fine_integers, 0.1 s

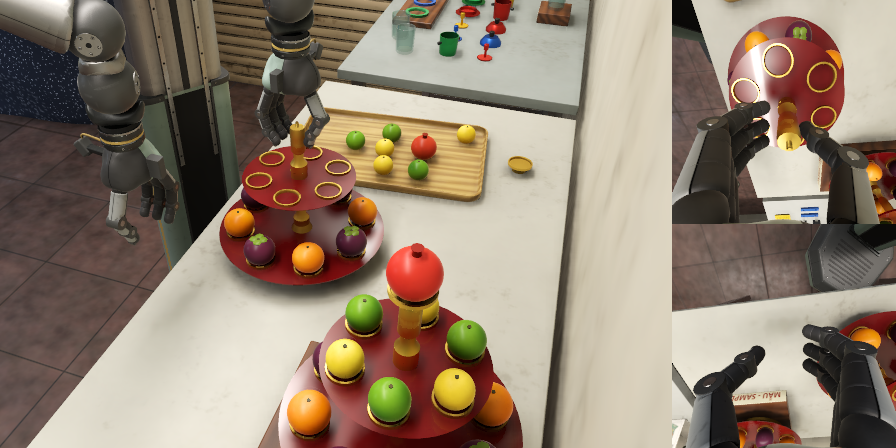R 419 -285 984, -1 0 -100, -54 84 1, 44, tips 0 -31 145, 23 29 146, 0 30 146, -23 29 146. L 418 -5 1045, 0 0 -100, 90 43 0, 34, tips 0 27 145, 23 -24 147, 0 -25 146, -23 -24 147. Base. Camera 1198 -473 1585, -63 45 -63, 58 82 0
41886,-28534,98448,8874,-30086,-68,4375,0,-3139,14462,2303,2932,14646,0,3007,14645,-2303,2931,14641,41842,-547,104470,16732,26571,-25,3370,0,2662,14545,2303,-2441,14678,0,-2478,14627,-2303,-2398,14657,0,0,0

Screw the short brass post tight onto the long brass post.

41882,-28524,98451,8871,-30082,-46,4393,0,-3139,14471,2303,2925,14639,0,3053,14638,-2303,2926,14634,41746,-455,104432,9919,29802,-19,3348,0,2625,14542,2303,-2470,14686,0,-2491,14602,-2303,-2369,14613,3,15,3
